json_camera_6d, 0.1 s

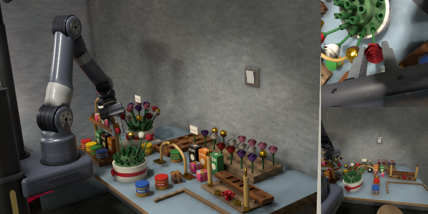R -190 110 1877, 30 95 -13, -95 31 4, 27. Base. Camera 1557, -7 -97 -25
{"arm": {"position": [-0.190, 0.110, 1.877], "rotation": [-0.081, -0.107, -0.991, -0.950, 0.309, 0.044], "gripper": 0.027}, "base": [0.000, 0.000, 0.000]}

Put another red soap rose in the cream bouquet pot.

{"arm": {"position": [-0.187, 0.121, 1.873], "rotation": [-0.081, -0.107, -0.991, -0.950, 0.310, 0.044], "gripper": 0.023}, "base": [0.000, 0.000, 0.000]}
